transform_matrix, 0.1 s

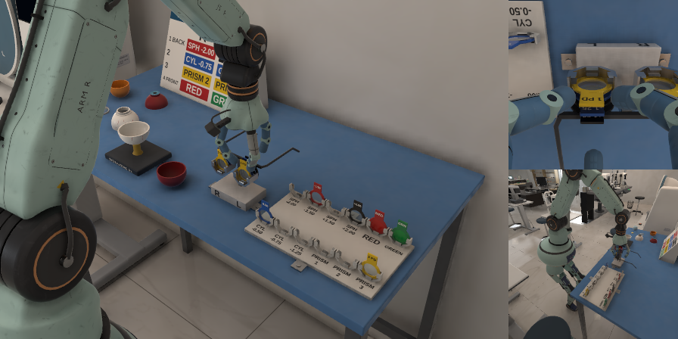R 457 -19 105, 2 0 -100, 64 77 2, 54, tips 0 -25 147, 22 12 147, -47 27 147. Base. Camera -292 -488 688, 70 42 -57, 50 -86 -2
matrix: -0.769 0.638 0.023 0.457 0.639 0.770 0.002 -0.019 -0.016 0.016 -1.000 0.105; gripper: 0.054; thumb: 0.000 -0.025 0.147; index: 0.022 0.012 0.147; middle: -0.047 0.027 0.147
base: 0.000 0.000 0.000

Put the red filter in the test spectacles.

matrix: -0.769 0.638 0.023 0.457 0.639 0.770 0.002 -0.019 -0.016 0.016 -1.000 0.108; gripper: 0.053; index: 0.022 0.013 0.147
